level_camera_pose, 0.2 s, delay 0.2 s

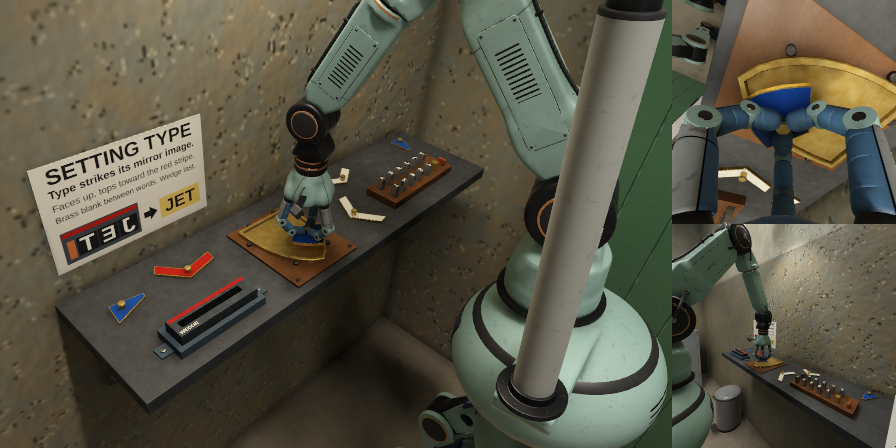R -2 650 828, 1 100 0, -74 0 68, 7, tips 0 -12 131, 9 6 132, -11 5 132. Base. Camera 691, 5 60 80, 100 -8 0
R499663457501600500426500568007t500500500i500500500m500500500 B500500500

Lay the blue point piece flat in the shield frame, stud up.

R499666457500600500426500568006t500517487i480486478m524488477
